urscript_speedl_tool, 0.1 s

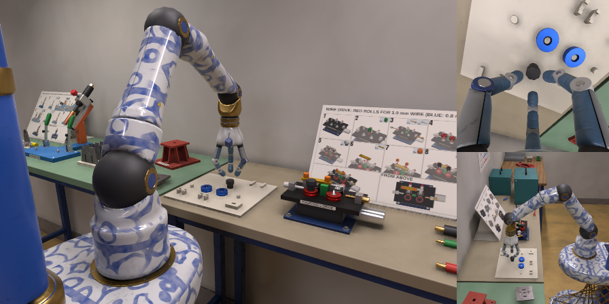R 1 331 986, -1 100 -1, -84 0 54, 35, tips 0 -25 147, 22 13 147, -22 13 147. Base. Camera 389, 0 26 97, 100 2 0

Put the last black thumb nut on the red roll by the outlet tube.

speedl(in_tool([0.019, -0.004, 0.084, -0.08, -0.01, -0.09]), a=5)
rq_move(192)
set_thumb([0.000, 0.000, 0.000])
set_index([0.000, 0.000, 0.000])
set_middle([0.000, 0.000, 0.000])
set_base([0.000, 0.000, 0.00])
